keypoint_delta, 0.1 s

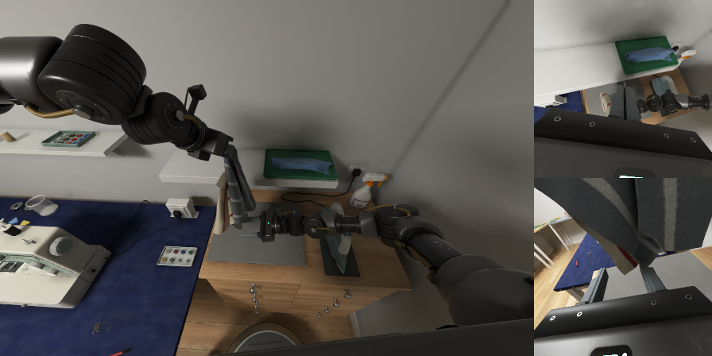R -90 647 362, -96 26 6, 6 0 100, 55. L -104 282 393, 34 70 63, 88 1 -48, 2. Base. Head -5 45. Camera 1645, 0 71 71, 100 0 0

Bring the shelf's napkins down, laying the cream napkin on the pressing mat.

R484504501498497500498497500 L500500500504500497497500502 B500500500
